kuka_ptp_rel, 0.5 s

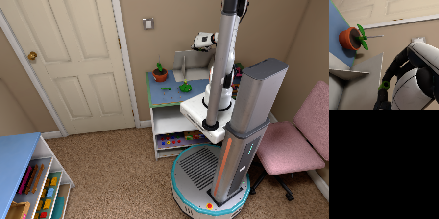R joints 46 -4 139 -76 -50 16, 516 -237 1070, 55 -42 -72, 69 72 11, 5, tips 25 47 154, 26 83 157, 9 64 89, -14 61 80, -31 59 73. Torso joints 576. Base. Camera -574 730 1766, 64 -37 -67, -53 -85 -4

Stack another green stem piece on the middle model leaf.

PTP_REL {A1 -19.22, A2 -3.12, A3 1.99, A4 40.35, A5 19.72, A6 -34.59}
GRIP(0.0)
